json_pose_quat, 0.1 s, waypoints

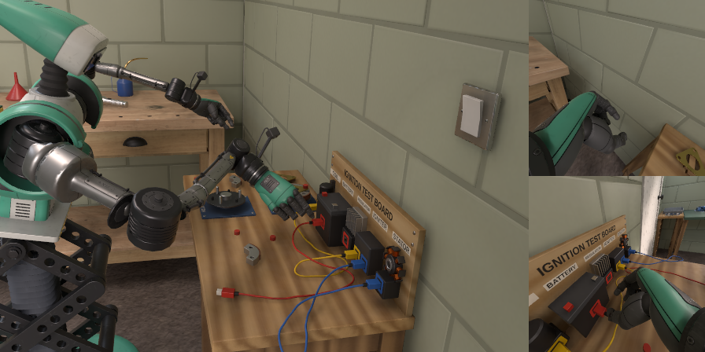R 660 -202 87, 68 8 -73, 18 -98 6, 15, tips 15 26 124, 15 69 125, 6 43 74, -10 41 66, -21 40 59. L 560 410 141, 61 -36 -71, -50 -86 1, 15, tips 14 -26 124, 15 -68 125, 7 -43 74, -10 -41 66, -22 -39 60. Base. Camera 311 -1246 598, 21 91 -36, 98 -21 3
{"right": {"position": [0.660, -0.202, 0.087], "rotation": [0.006, -0.925, -0.093, -0.369], "gripper": 0.015, "thumb": [0.015, 0.026, 0.124], "index": [0.015, 0.069, 0.125], "middle": [0.006, 0.043, 0.074], "ring": [-0.010, 0.041, 0.066], "little": [-0.021, 0.040, 0.059]}, "left": {"position": [0.560, 0.410, 0.141], "rotation": [0.103, 0.892, -0.240, 0.369], "gripper": 0.015, "thumb": [0.014, -0.026, 0.124], "index": [0.015, -0.068, 0.125], "middle": [0.007, -0.043, 0.074], "ring": [-0.010, -0.041, 0.066], "little": [-0.022, -0.039, 0.060]}, "base": [0.000, 0.000, 0.000]}

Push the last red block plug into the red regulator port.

{"right": {"position": [0.632, -0.237, 0.097], "rotation": [0.089, -0.888, -0.291, -0.345], "thumb": [0.014, 0.026, 0.124], "index": [0.015, 0.068, 0.126], "ring": [-0.010, 0.041, 0.065], "little": [-0.022, 0.039, 0.059]}, "left": {"position": [0.560, 0.409, 0.141], "rotation": [0.099, 0.894, -0.237, 0.368], "middle": [0.007, -0.044, 0.074], "little": [-0.021, -0.039, 0.060]}, "base": [0.000, 0.000, 0.001]}
